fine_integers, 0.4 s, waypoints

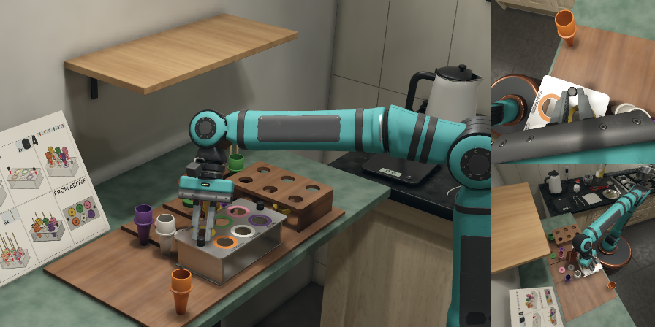R 466 454 993, -36 34 -87, 68 73 0, 16. Camera -777 1282 1885, 72 -54 -43, -58 -81 4
46560,45420,99322,-9712,-24662,-2571,1648

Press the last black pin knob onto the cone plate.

46522,45357,99278,-9747,-24593,-2638,3147
